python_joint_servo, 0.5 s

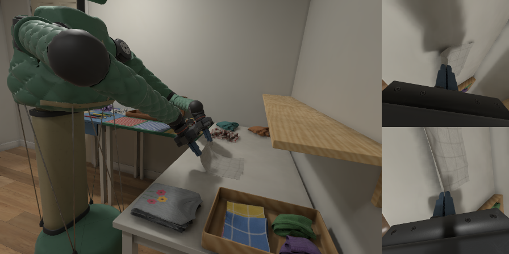R joints 83 31 -115 116 -152 63 18, 709 4 862, 60 17 -78, 80 -5 60, 2. L joints 29 54 -49 120 -143 59 134, 710 227 862, 56 -29 -78, 79 -12 61, 2. Torso joints 755. Base. Camera 931 -849 1213, -29 92 -25, 94 32 8
right.servo_j([1.448, 0.540, -2.002, 2.031, -2.649, 1.108, 0.320])
right.gripper.move(0.002)
left.servo_j([0.498, 0.938, -0.852, 2.095, -2.489, 1.027, 2.344])
left.gripper.move(0.002)
torso.move(0.755)
base.move(0.000, 0.000, 0.000)

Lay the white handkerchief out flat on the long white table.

right.servo_j([1.365, 0.537, -2.030, 2.083, -2.765, 1.177, 0.397])
right.gripper.move(0.000)
left.servo_j([0.367, 0.974, -0.848, 2.150, -2.601, 0.956, 2.387])
left.gripper.move(0.000)
torso.move(0.756)
